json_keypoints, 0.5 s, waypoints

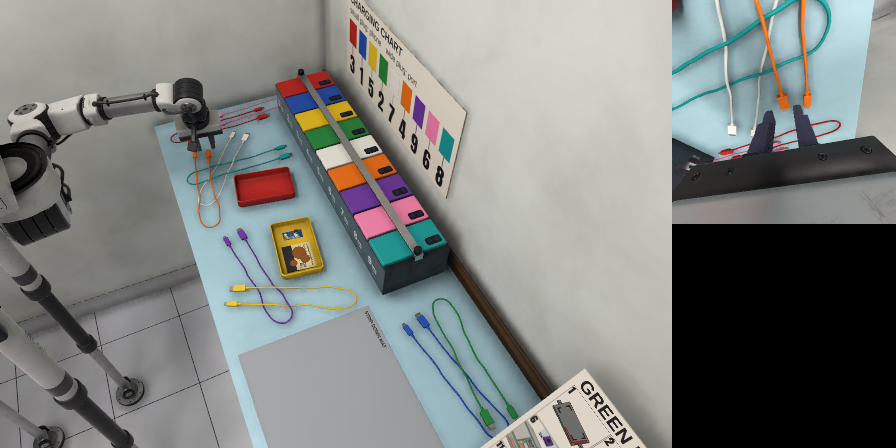R 645 272 845, 11 28 -95, -95 32 -1, 27. Base. Camera 372 -816 1799, 34 53 -78, 84 -55 -1
{"arm": {"points": [632.4, 237.9, 959.5, 667.4, 264.1, 845.4, 623.3, 278.9, 844.7]}, "base": [0.0, 0.0, 0.000]}

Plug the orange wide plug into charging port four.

{"arm": {"points": [633.5, 246.1, 928.5, 669.1, 271.6, 814.4, 625.3, 287.4, 813.7]}, "base": [-0.1, -0.1, 0.000]}
